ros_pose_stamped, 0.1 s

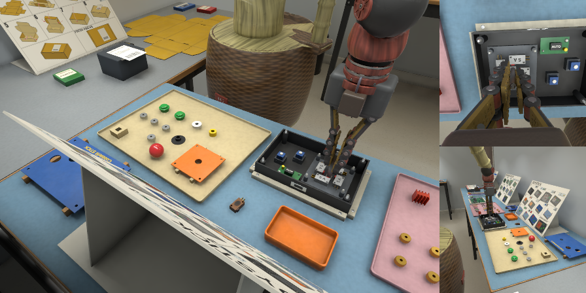R 334 467 75, 0 1 -100, 21 -98 0, 7. Camera 764 599 457, -51 -55 -66, -72 69 -1
pose: {position: {x: 0.3339, y: 0.4673, z: 0.0750}, orientation: {x: -0.995, y: -0.104, z: -0.002, w: 0.003}}
gripper: {position: 0.0069}

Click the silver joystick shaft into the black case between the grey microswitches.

pose: {position: {x: 0.3331, y: 0.4661, z: 0.0597}, orientation: {x: -0.995, y: -0.103, z: -0.003, w: 0.002}}
gripper: {position: 0.0000}
